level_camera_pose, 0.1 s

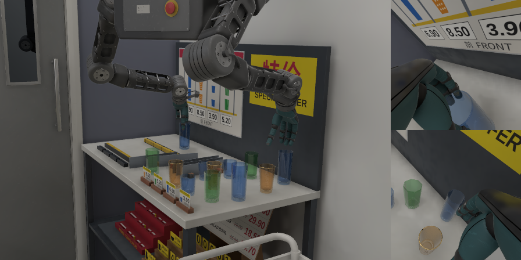R 272 329 1404, -24 97 0, 56 14 82, 96, tips 15 -12 123, 21 106 124, 4 106 125, -13 107 122. L -48 396 1991, 1 100 0, -4 0 -100, 44, tips 15 -12 124, 24 -73 125, 6 -70 125, -10 -43 56. Base. Camera 519, 0 20 98, 100 -1 0
R568582601476597500556514582096t500500500i500500500m500500500r500500500 L488599748501600500496500400044t500500500i500500500m500500500r500500500 B500500500

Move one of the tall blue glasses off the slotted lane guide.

L488599748502600500496500400029t501482497i499510498m500508498
